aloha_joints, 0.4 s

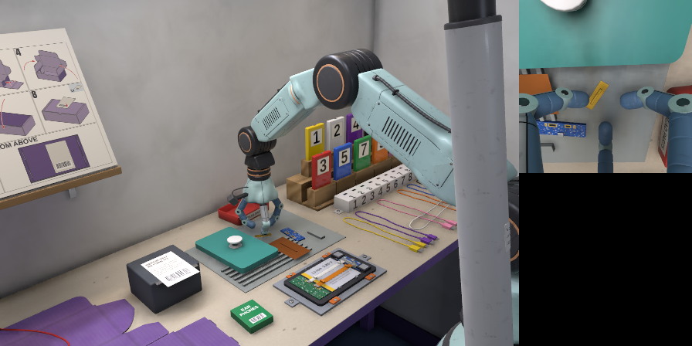R joints 5 46 72 1 52 27, 590 -51 817, 0 0 -100, 84 -54 0, 40, tips 0 -29 135, 23 14 134, -24 14 134. Torso joints 230. Base. Camera -254 700 1426, 69 -62 -37, -68 -73 -5
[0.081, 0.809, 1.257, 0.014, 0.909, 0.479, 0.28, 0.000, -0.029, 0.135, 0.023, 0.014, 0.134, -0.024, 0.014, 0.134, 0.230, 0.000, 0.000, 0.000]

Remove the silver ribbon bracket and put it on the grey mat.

[0.086, 0.732, 1.354, 0.016, 0.888, 0.503, 0.17, 0.000, -0.020, 0.132, 0.016, 0.010, 0.132, -0.016, 0.010, 0.132, 0.230, 0.000, 0.000, 0.000]
